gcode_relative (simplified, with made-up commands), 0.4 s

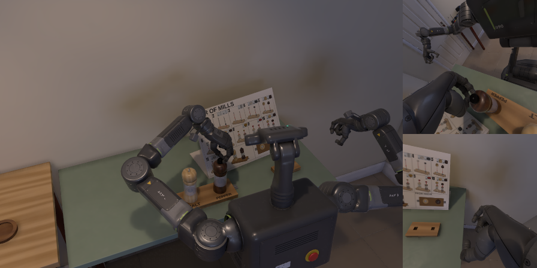R 371 -473 174, 11 38 -92, 95 -30 -1, 29, tips 16 17 107, 16 77 107, 6 43 74, -10 40 66, -21 40 59. L 420 21 192, 0 -1 -100, 52 85 -1, 0, tips 3 -46 117, 24 -59 125, 5 -54 123, -10 -43 56, -22 -42 51. Base. Camera -532 452 1164, 73 -27 -63, -36 -93 -2

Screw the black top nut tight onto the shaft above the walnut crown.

T1 G91 G1 X-0.5 Y0.7 Z0.5
T2 G91 G1 X-1.6 Y-2.7 Z1.2 A-0.5 B0.0 C-0.2 S0.0
T2 M100 (thumb) 8.0 -3.8 0.5
T2 M100 (index) -0.4 1.6 0.1
T2 M100 (middle) -0.1 4.5 -1.3
